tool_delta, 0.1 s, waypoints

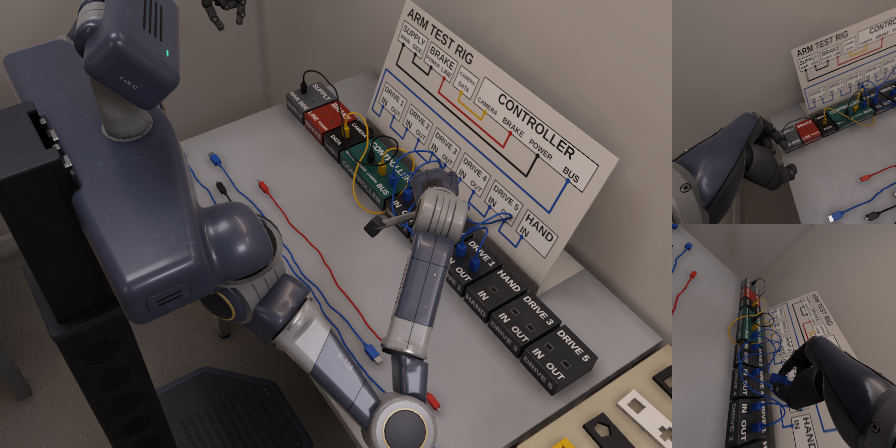R 175 911 848, 24 93 29, -13 -27 95, 2, tips 16 35 124, 16 59 125, 7 45 63, -10 43 56, -22 42 51. L -220 805 1293, 18 94 -30, -84 0 -54, 15, tips 15 -26 124, 15 -68 126, 7 -44 74, -10 -40 66, -21 -39 59. Base. Camera 1117, 0 74 67, 100 0 0

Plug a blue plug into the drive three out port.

R434426497499483485498t504527488i506473486m500500500r500500500l500500500 L499500500501500501499t500500500i500500500m499501499r500499500l499500499
